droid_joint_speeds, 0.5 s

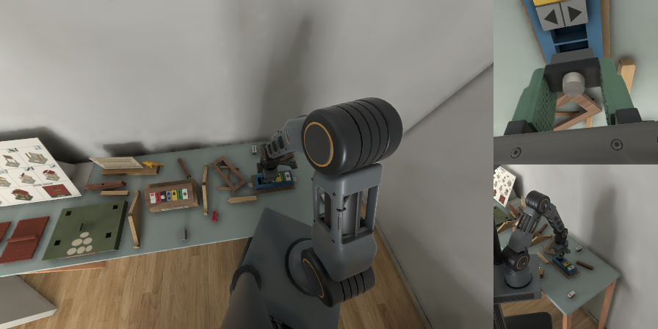R joints -41 29 125 0 26 99, 331 240 107, -1 0 -100, -84 -54 1, 43. Torso joints 565. Base. Head 24 61. Camera 0 193 775, 45 20 -87, 40 -92 0

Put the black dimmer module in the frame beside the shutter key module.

[0.05, 0.08, -0.02, 0.02, -0.06, -0.05, 0.65, 0.000, 0.000, 0.000, 0.000, 0.00, 0.00]
